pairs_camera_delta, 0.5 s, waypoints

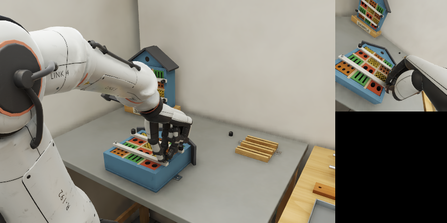R -11 126 863, 1 92 40, 58 -33 75, 4, tips 22 53 176, 33 77 178, 8 80 178, -14 60 80, -31 59 72. Base. Camera 1384, -2 -92 -39

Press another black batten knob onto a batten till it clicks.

position x=+0 y=+10 z=+4 grip=-4 thumb thumb_x=+2 thumb_y=+22 thumb_z=-8 index index_x=-2 index_y=-10 index_z=-4 middle middle_x=+0 middle_y=-12 middle_z=-6 ring ring_x=+0 ring_y=+0 ring_z=+0 little little_x=+1 little_y=+0 little_z=+0 | base forward=+0 left=+0 turn_left=+0.0
